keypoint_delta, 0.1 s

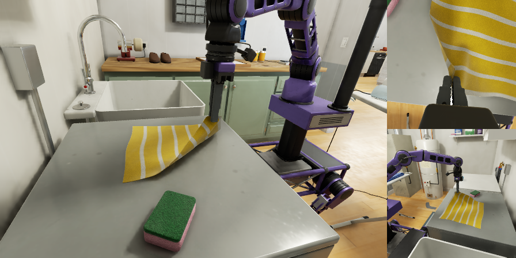R 61 192 476, -1 100 0, -32 0 95, 2. Camera 319, 2 44 90, 100 -5 0

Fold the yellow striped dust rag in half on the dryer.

R501487536500501505508501498
